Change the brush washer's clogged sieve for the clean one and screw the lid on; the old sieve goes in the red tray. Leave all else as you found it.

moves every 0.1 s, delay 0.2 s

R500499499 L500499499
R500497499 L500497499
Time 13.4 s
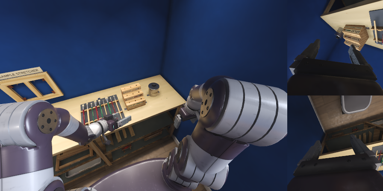C545 R556636325501600500405501470094e536537274 L470638340560540569420536548094e439551276 E482545

R500492500e500493500 L500492500e500493500
R499486500e500485501 L499486500e500486502
R499480499e500480500 L499480499e500481501
R500475499e499479498 L500475499e501477497
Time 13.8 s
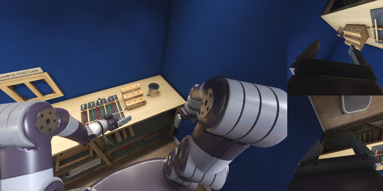C545 R556636326501600500405501470094e536538274 L470637340560540569420536548094e439551275 E482545

R500474499e499479497 L500474499e501476495
R500477499e500480499 L500477499e500479498
R500480499e500480500 L500480499e500480500
R500480500e500480500 L500480500e500481501
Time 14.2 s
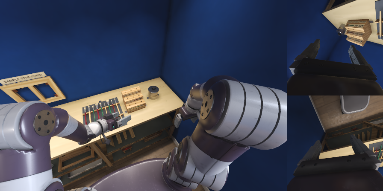C545 R556634325501600500405501470094e535538273 L470636340560540569420536548094e439550274 E482545

R500480500e500480500 L500480500e500481501
R499480500e500480500 L500481499e500481501
R499480499e500480500 L499480499e500480500
R500480499e500480500 L499479499e500480500
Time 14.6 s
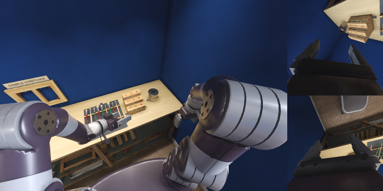C545 R556634325501600500405501470094e535538273 L470636340560540569420536548094e439550274 E482545

R500480499e500480501 L500480499e500481501
R500481499e500480501 L500481499e500481502
R500484500e501480503 L500484500e499483505
R500490500e501485504 L500490500e499489505
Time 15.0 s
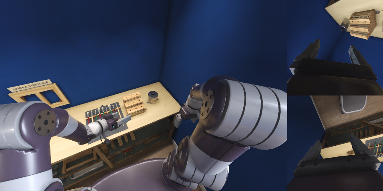C545 R556635325501600500405501470094e535538273 L470636340560540569420536548094e439551274 E482545

hold
hold
L499499499
hold
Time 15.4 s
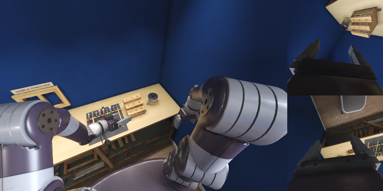C545 R556637325501600500405501470094e536537274 L470638340560540569420536548094e439551276 E482545

hold
B501498500
B505492502
B511482505
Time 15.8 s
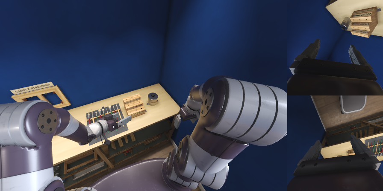C545 R557636326501600500405501470094e536537274 L470638340560540569420536548094e439551276 E482545

B518471508
B524462511
B529455513
B532450514
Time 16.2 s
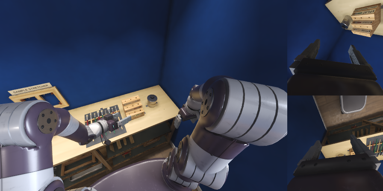C545 R557636326501600500405501470094e536537274 L471637341560540569420536548094e439551276 E482545

B533447514
B533448514
B532450514
B529454513
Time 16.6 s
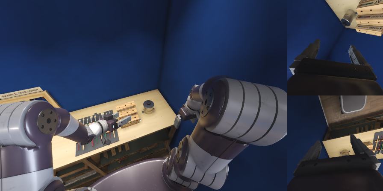C546 R556636325501600500405501470094e534537271 L470638340560540569420536548094e437551273 E482545

B524461511
B519470508
B513480505
B506490503
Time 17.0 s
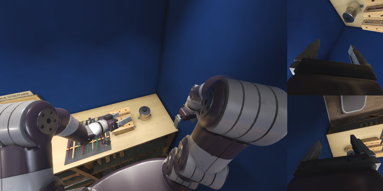C546 R556637325501600499405500470094e534537271 L470638340560541569420536548094e436550273 E482545

hold
hold
hold
hold
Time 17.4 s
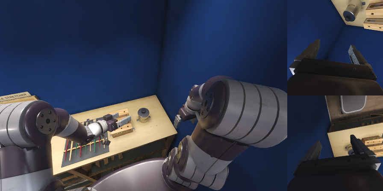C546 R556636325501600500405501470094e535537273 L470637340560540569420536548094e438550275 E482545

R501500501
hold
hold
hold
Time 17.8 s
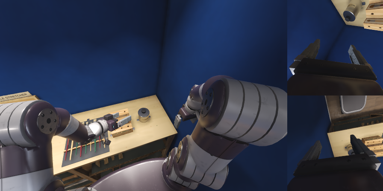C546 R556636325501600500405501470094e536537274 L470638340560540569420536548094e439550276 E482545

E504501
E524504
E554509
E583513
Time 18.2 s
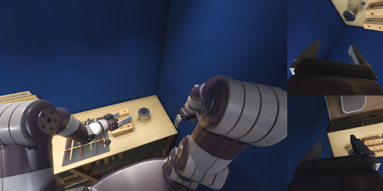C546 R557636325501600500404501471094e536537274 L471637341560540569421536549094e439550277 E483545

E597515
E590514
E564510
hold
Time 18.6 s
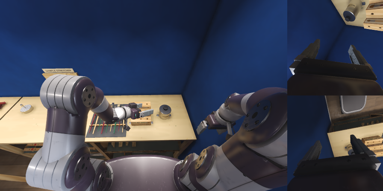C549 R586635300501600499400501505094e549535259 L511636344580540544441536573094e459549294 E502548

hold
hold
hold
hold
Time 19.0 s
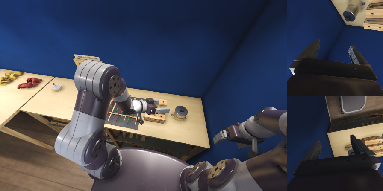C550 R597634285501600499402501521094e554535250 L529636340586540531454536581094e470549300 E512550

hold
R497506512500509500500 L498506501501498507496
R494513526501519499494 L496512502501495513491
R492519537502527499500 L495514503501494516500
R491523544503533499489 L494515503502493517495
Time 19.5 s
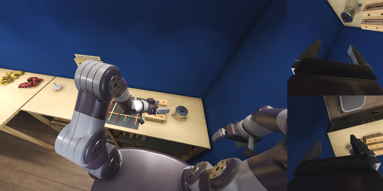C550 R597636289501600499405501531094e555535252 L529638341583546533450532581085e471548299 E512550

R490525547503537500500 L493514503502493517500
R489525548503540501485 L492514503502493517495
R489524548504541501500 L493514503502493517500
R489524549505542501496 L493514502501493516493
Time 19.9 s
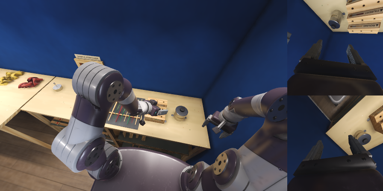C550 R593647308502600501433501574079e563538265 L527644343565563542436516575075e473546293 E512550

R489525549505544501500 L492515502499494515500
R489525548504545502496 L492518501495495514490
R489524548505545503500 L492522500491496513500
R489524548505545503496 L492524500488496511491
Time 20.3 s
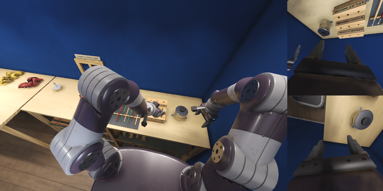C550 R589658329503600504491496600071e568546284 L524651344544576547427499569058e477547290 E512550

R489523547505545503500 L492524500486496510500
R489520545504545504497 L491522500487497510494
R489517544501544504500 L492519499489497508500
R489515542497541504500 L494516499491497507497
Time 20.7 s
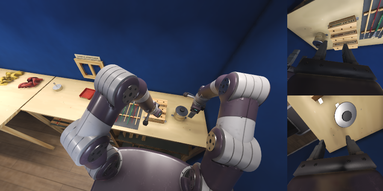C550 R584669350503600508557492582064e568558300 L521662344527590533424499565043e482550296 E512550

R490511535495533504500 L495512499493498505500
R493506525496524503500 L496508500495499504500
R496502512498513501500 L498504499497499502500
R498500503500504500497
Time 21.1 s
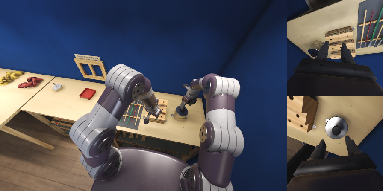C550 R580675366500600501592500540064e567572312 L519669344517596522422500562040e486555302 E512550

R499499499501500500497 L499499498
R500498499
hold
hold
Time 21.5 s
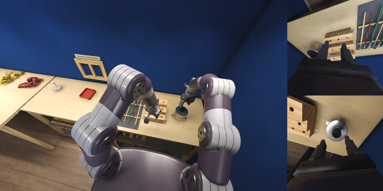C550 R580675368500600500594500533061e567575315 L518670344516597520421500561040e487555304 E512550

hold
R499499499
hold
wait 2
L499499499
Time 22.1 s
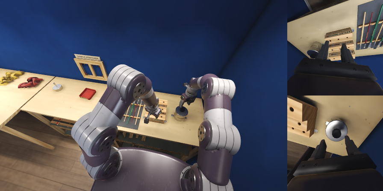C550 R580675368500600500594500533061e567575315 L518670344516597520421500561040e487555304 E512550

R499498499
L499499498
hold
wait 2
R500509499
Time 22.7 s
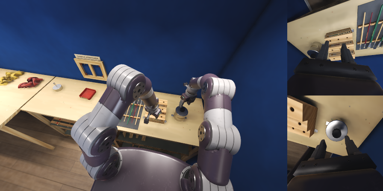C550 R580675368500600500594500533061e567575315 L518670344516597520421500561040e487555303 E512550

R501519500
R501525501
R501528501500501500494
R500526500
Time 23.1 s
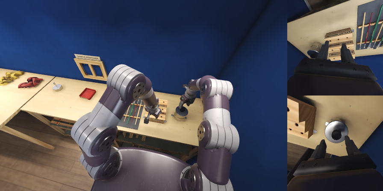C550 R580681369500600500594500533061e567578316 L518670344516597520421500561040e487555303 E512550

R500522499501500499495
R500518499
R499514499500500500500
R499508499
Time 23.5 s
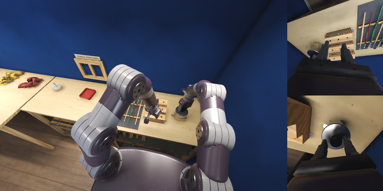C550 R581692369500600500594500533052e568586319 L518670344516597520421500561040e487555303 E512550

hold
hold
R499499499501500500460
R499499499500500500460
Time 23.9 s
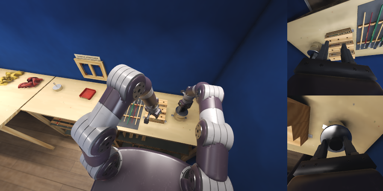C550 R581696369500600500594500533052e568590320 L518670344516597520421500561040e487555303 E512550

R500499499500500500460
R497498498500500500490
R497498498500500500490
R497498498500500500490
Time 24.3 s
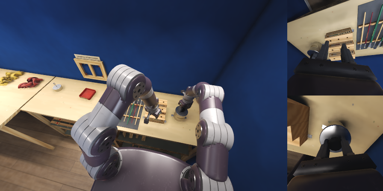C550 R581696369500600500595500533038e568589320 L518670344516597520421500561040e486555303 E512550

L499499499
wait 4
R497498498500490500500
R497498498500479500500
R497498498500469500500
R497498498500460500500
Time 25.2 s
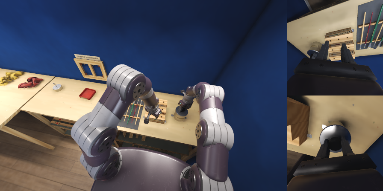C550 R581696369500600500593500537038e568589320 L518670343516597520421500561040e486555303 E512550

R497498498500452500500
R498498499501448500500
R498498499501446500500
R498498499501446500500
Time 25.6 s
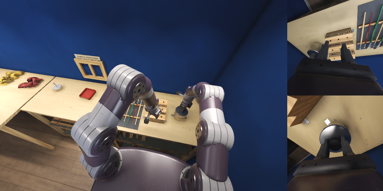C550 R581696369500600500558500582038e568590320 L518670344516597520421500561040e486555303 E512550

R498498500501446500500
R498498500501446500500
R498498500501446500500
R498498501501446501500
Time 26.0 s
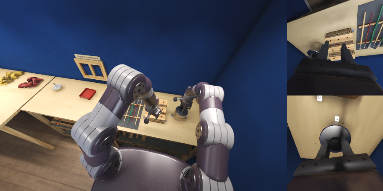C550 R581696369500600499480501598038e568590320 L518670344516597520421500561040e487555303 E512550

R498498501501446501500
R498498501502446501500
R497498501502446501500
R497498502501446501500
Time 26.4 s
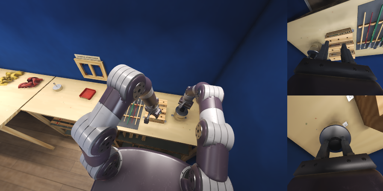C550 R581695369501600499415501552038e568590321 L518670344516597520421500561040e487555304 E512550

R497498502501446501500
R496498502501446501500
R496498502501446501500
R496498501500446501500
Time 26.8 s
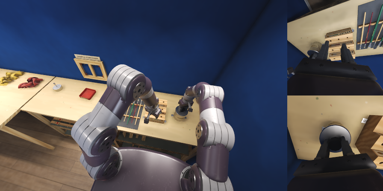C550 R581695369501600500404501473038e567589320 L518670344516597520421500561040e486555304 E512550

R495498501500447501500
R495498501500446501500
R495498501500446501500
R495498500500446501500
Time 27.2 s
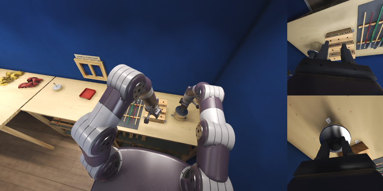C550 R581695369501600500454500411038e567589320 L518670344516597520421500561040e486555304 E512550

R495498500500446501500
R495498500500446501500
R495498499500446501500
R495498499500450501500
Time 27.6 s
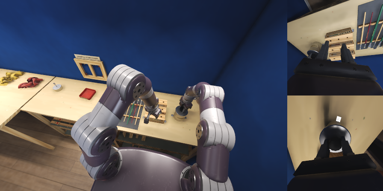C550 R581695369501600500533500406038e567589320 L518670344516597520421500561040e486555303 E512550

R495498499500469501500
R495498499500489501500
hold
hold
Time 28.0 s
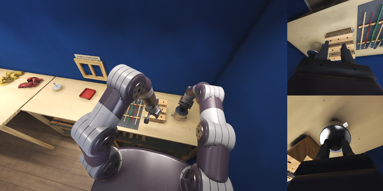C550 R581695369501600500585499447038e567589320 L518670344516597520421500561040e486555303 E512550

R498499499500500500500
hold
hold
hold
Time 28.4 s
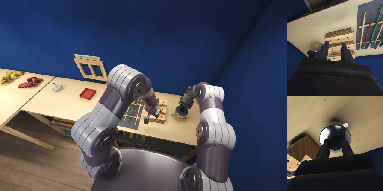C550 R581695369501600500586499449038e568589320 L518670344516597520421500561040e486555303 E512550

R499499499
hold
hold
hold
R499499499500500500512
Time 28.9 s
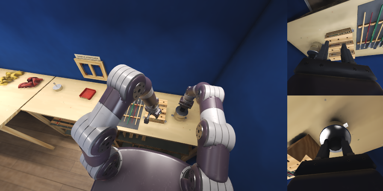C550 R582695369501600500586499449038e568590320 L518670344516597520421500561040e487555303 E512550

R497498499
R496498498500500501500
R497498499
R499498499500505500500
R500499499500525500500
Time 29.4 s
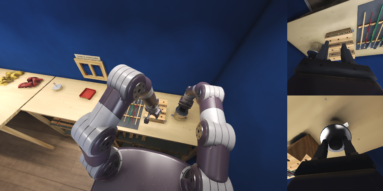C550 R581695369500600500586500449050e568589320 L518670344516597520421500561040e487555303 E512550

R500499499500544500500
R500499499499552500500
R500499499499553500500
R500499499500553500500
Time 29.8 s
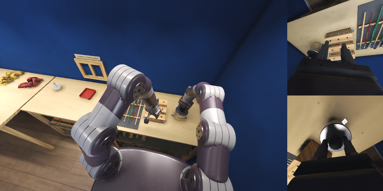C550 R581695369500600500562500422050e568589320 L518670344516597520421500561040e487555303 E512550

R499499499500554500500
R499499499499554500500
R500499499499553500500
R500499499500553500500
